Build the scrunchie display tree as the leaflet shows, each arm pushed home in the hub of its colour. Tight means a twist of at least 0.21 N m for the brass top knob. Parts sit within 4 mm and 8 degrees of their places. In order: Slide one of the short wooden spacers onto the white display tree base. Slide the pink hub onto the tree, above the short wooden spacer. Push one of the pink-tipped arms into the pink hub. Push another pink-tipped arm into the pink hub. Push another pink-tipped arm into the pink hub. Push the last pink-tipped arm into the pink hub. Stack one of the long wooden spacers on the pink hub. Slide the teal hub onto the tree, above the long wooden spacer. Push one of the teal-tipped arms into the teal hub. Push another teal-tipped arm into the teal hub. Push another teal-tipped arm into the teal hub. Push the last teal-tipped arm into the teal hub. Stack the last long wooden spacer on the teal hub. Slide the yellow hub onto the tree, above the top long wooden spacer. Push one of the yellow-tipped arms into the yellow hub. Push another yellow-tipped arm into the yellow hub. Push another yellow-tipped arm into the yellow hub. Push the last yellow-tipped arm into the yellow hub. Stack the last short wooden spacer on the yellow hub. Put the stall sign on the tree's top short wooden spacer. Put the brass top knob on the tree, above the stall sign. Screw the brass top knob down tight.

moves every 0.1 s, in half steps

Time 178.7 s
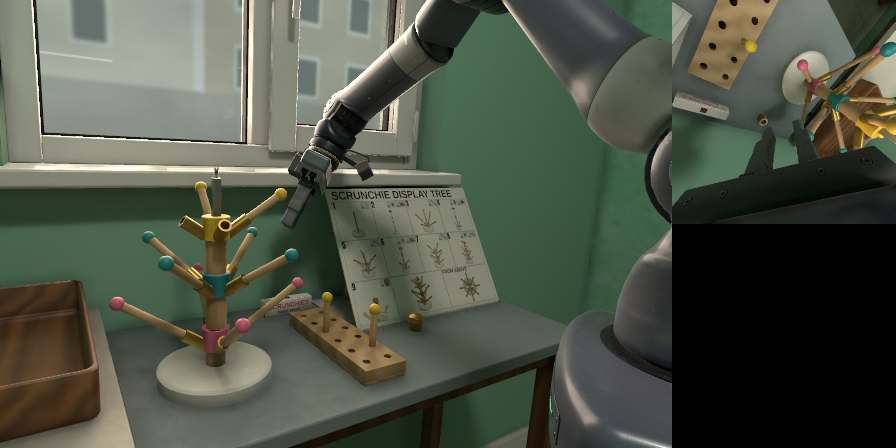C510 R480540446457586472503470405027e546445403

R562552506517456534500
R564554496517458534500
R562558488518460531500
R556560479517466528500
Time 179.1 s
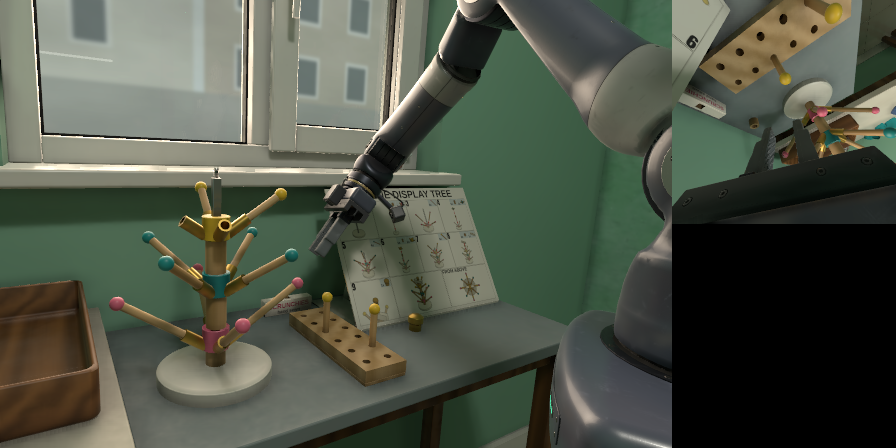C510 R491550446447579468534485407027e553448410

R549556476514474522500
R532546479509482516500
R514530487507490510500
R504516494
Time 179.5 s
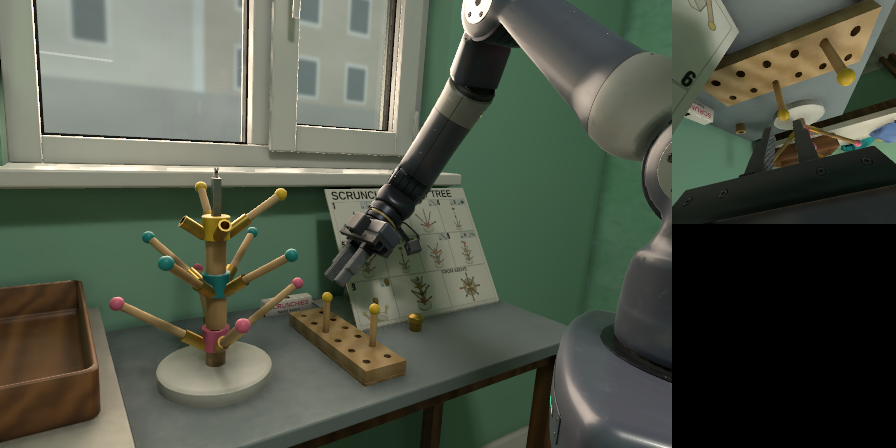C510 R500562442441573465551500414027e555452415

R501504497
R499498498500498500500
hold
hold
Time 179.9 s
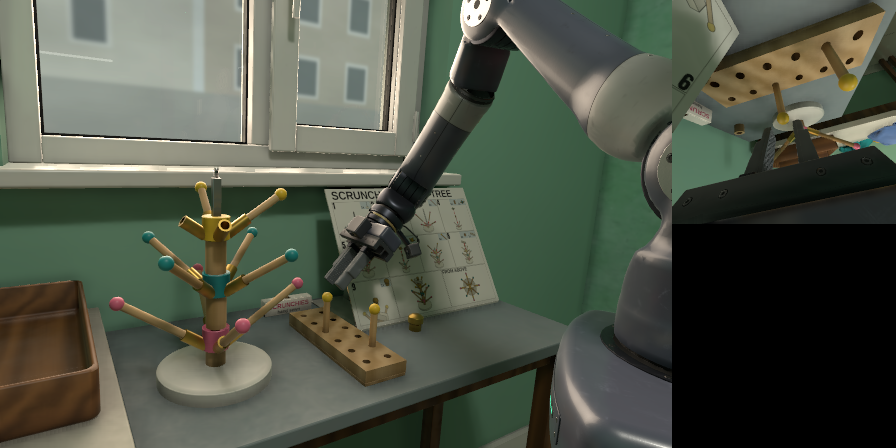C510 R500563442441573465552501415027e555453415

R497516497
R492534492
R489554490
R486560489
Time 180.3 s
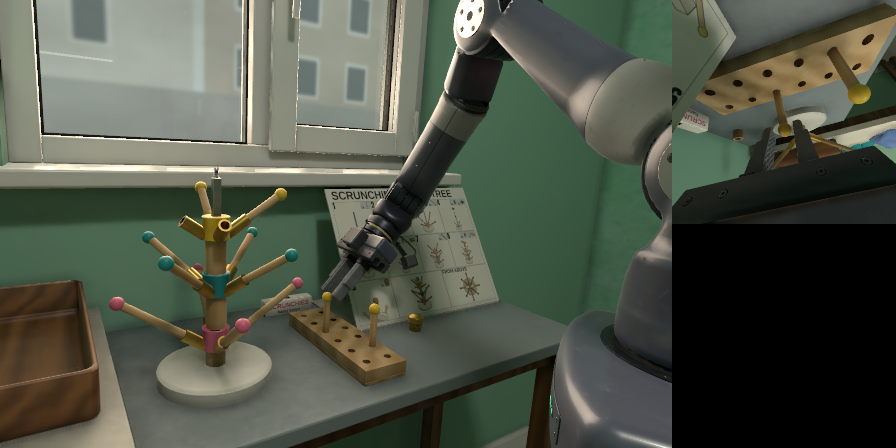C510 R498570441441573465552500415027e553458418

R488552492
R490536493
R496516495
R501504497
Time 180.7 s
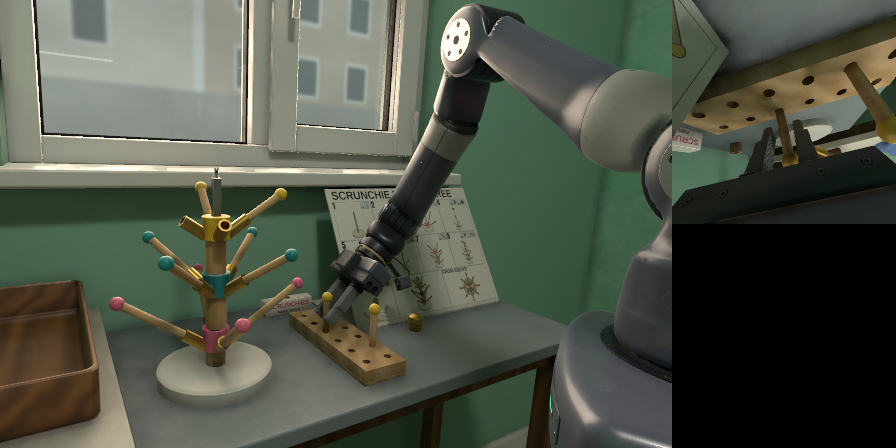C510 R496578440442573465552500415027e550464420

hold
hold
R499498498500500500474
hold
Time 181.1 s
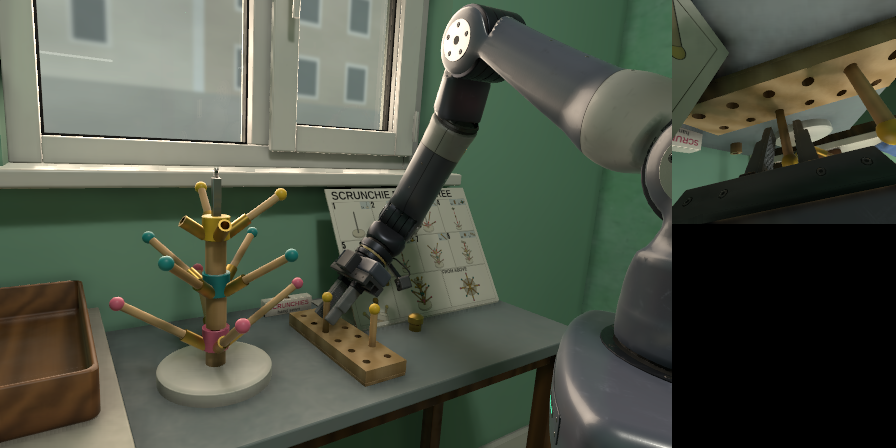C510 R496578440441573465552500415026e550464420

hold
R502498499
hold
hold
R502496499
